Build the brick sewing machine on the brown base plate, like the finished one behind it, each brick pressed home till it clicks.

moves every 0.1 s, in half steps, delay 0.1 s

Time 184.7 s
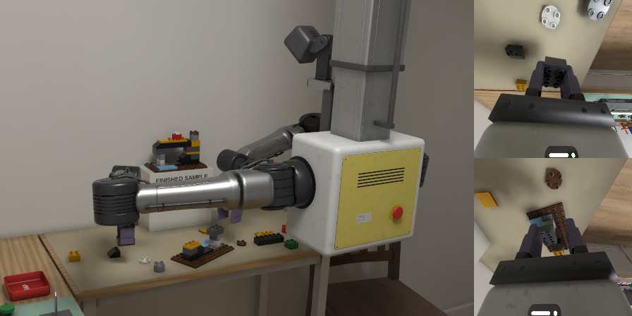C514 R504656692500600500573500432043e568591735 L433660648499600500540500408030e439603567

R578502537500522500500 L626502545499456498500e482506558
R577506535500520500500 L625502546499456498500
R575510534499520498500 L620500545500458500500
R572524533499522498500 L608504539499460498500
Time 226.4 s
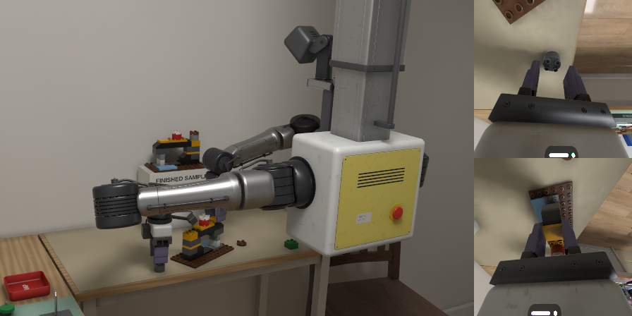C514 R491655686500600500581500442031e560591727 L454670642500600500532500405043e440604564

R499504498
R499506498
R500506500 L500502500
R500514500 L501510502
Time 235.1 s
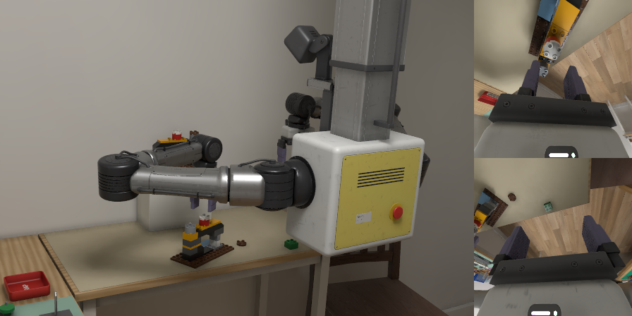C514 R553614719500600500592500540094e627578753 L485640672500600500595500469044e433601605

L596532590500436500500
L592552585499436498500
L584566577499438498500
L564576560502448499500
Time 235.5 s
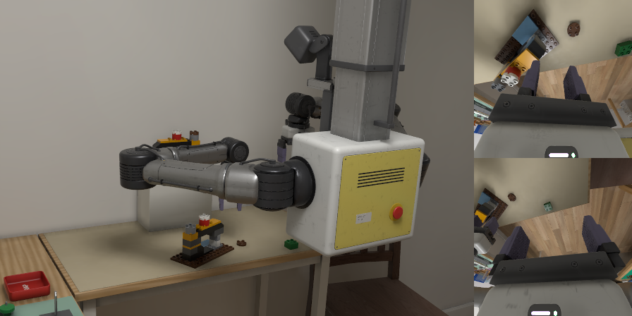C514 R553614719500600500592500540094e627578753 L504648690500600499599500515044e440603636

L544580541502462499500
L520576519502480499500
L506568507
L500552500500498500500e504524499
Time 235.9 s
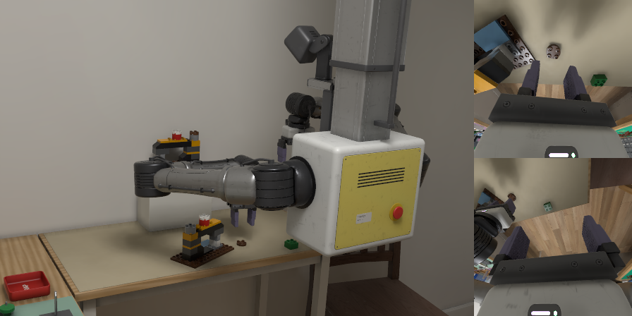C514 R553614719500600500592500540094e627578753 L513664698500600500593500537044e448613648

L500534500
L498516501
hold
hold
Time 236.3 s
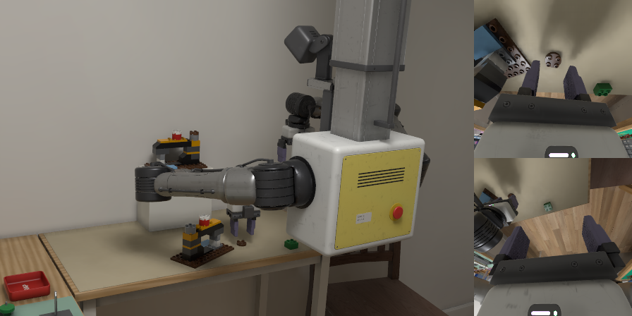C514 R553614719500600500592500540094e627578753 L513670698500600500593500538044e448617648

L500500500
L500502500
L500512500
L500522500
L500532500
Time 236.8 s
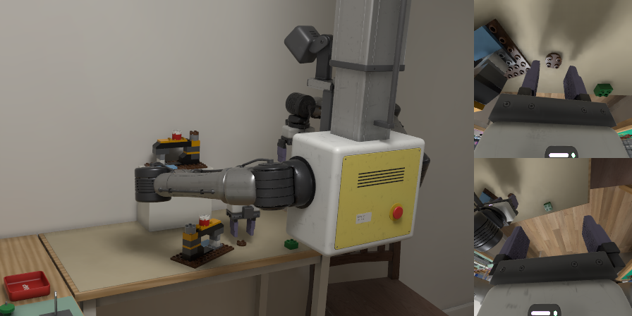C514 R553614719500600500592500540094e627578753 L512671698500600500593500538044e448617648

L500536500
L500528500
L500518500
L500510500
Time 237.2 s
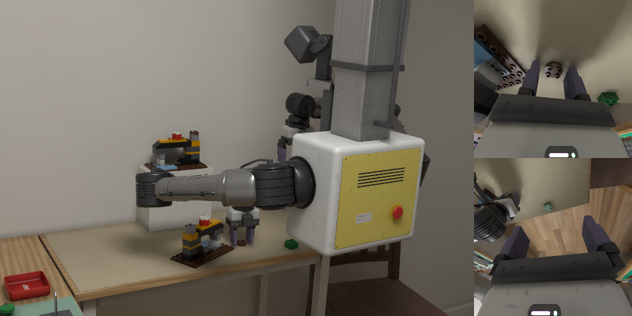C514 R553614719500600500592500540094e627578753 L512677698500600500593500538044e449621648

hold
hold
hold
L500498500500500500460
L500498500500500500460
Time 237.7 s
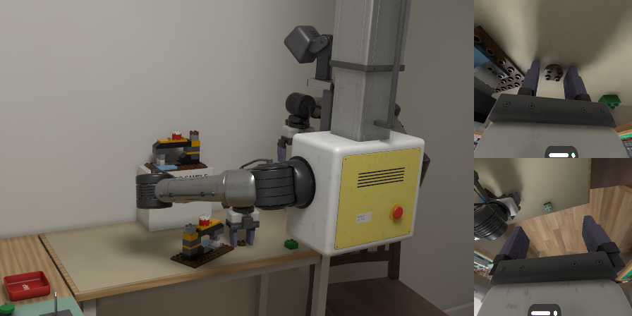C514 R553614719500600500592500540094e627578753 L512679698500600500593500538044e449622648

L500500500500500500460
hold
hold
L500500500500500500465
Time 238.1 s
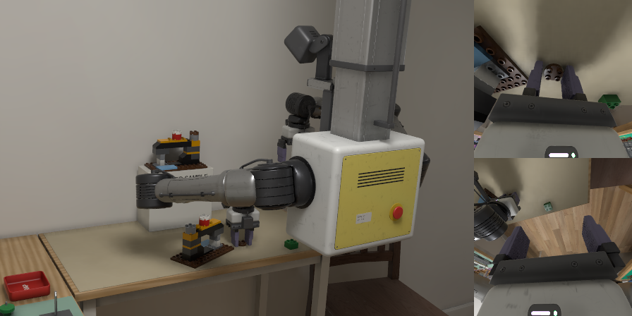C514 R553614719500600500592500540094e627578753 L512679698500600500593500538031e449622648

hold
hold
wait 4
L500476500
L499448498
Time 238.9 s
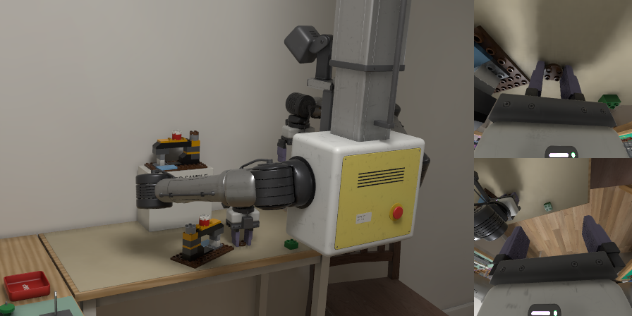C514 R553614719500600500592500540094e627578753 L513678698500600500593500538030e449622648

L492422494500506500500
L481412485500516500500e478442484
L465406467500530500500
L448406451500542500500
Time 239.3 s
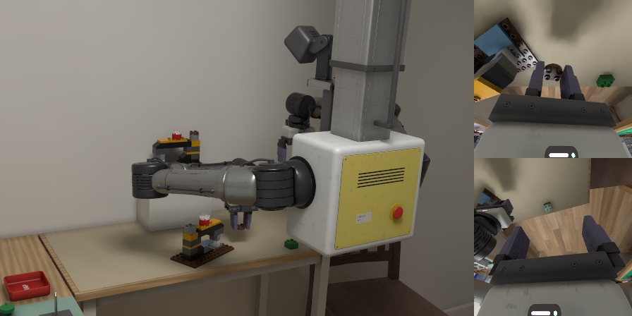C514 R553614719500600500592500540094e627578753 L510662696500600500595500530030e446613646

L435414438498548501500
L427428430498550501500
L424456429498552501500
L424484427500552500500
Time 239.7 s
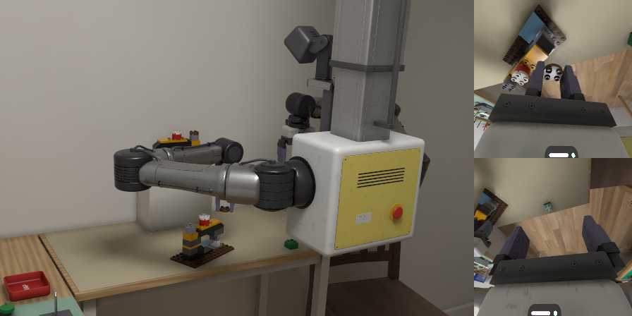C514 R553614719499600500592500540094e627578753 L496645683500600500600500495030e438602629

L424498427500552500500
L427502430498550501500
L436506440498548501500e495492399
L448512453500542500500e502494418
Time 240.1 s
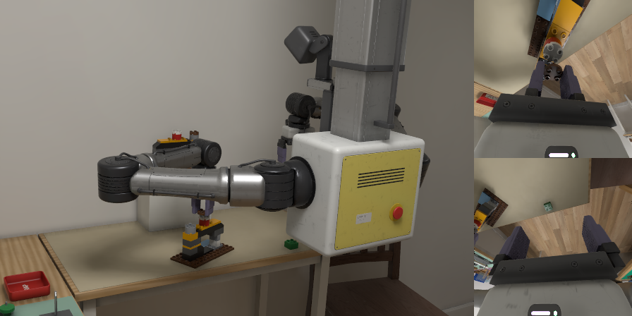C514 R553614719500600500592500540094e627578753 L480644668500600500591500459030e433601604

L465518469500530500500e505504448
L482524482500518500500
L494524495
L498520499
